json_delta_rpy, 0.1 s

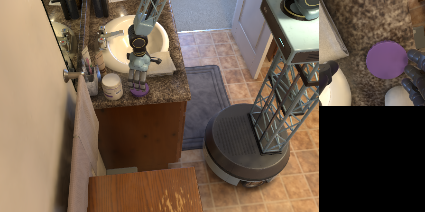R 730 -5 71, -1 -6 -100, 37 93 -6, 119, tips 0 -73 176, 30 70 178, 0 70 178, -30 70 178. Camera 739 997 1177, -6 -59 -81, -99 10 -1

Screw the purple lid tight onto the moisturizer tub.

{"arm": {"position": {"x": 1.1, "y": 1.5, "z": 0.0}, "rotation": {"roll": 0.2, "pitch": 0.4, "yaw": 6.0}}}
